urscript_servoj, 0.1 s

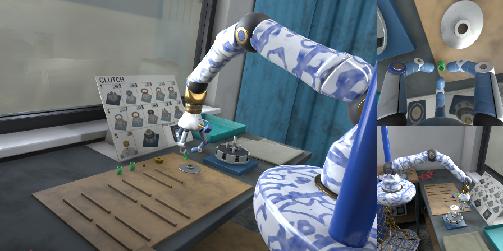R joints -23 64 -18 67 20 51 -75, 635 137 37, 1 0 -100, 22 97 0, 29, tips 0 -22 132, 20 11 133, -20 11 132. Torso joints 528. Base. Camera -345 534 426, 90 -36 -27, -33 -93 13
servoj([-0.3988, 1.1236, -0.3069, 1.1659, 0.3571, 0.8914, -1.3095])
rq_move(203)
set_thumb([0.000, -0.022, 0.132])
set_index([0.020, 0.011, 0.133])
set_middle([-0.020, 0.011, 0.132])
set_torso([0.528])
set_base([0.000, 0.000, 0.0000])

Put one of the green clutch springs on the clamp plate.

servoj([-0.4117, 1.1521, -0.3302, 1.1564, 0.3933, 0.8810, -1.3269])
rq_move(216)
set_thumb([0.000, -0.019, 0.132])
set_index([0.016, 0.009, 0.133])
set_middle([-0.016, 0.008, 0.132])
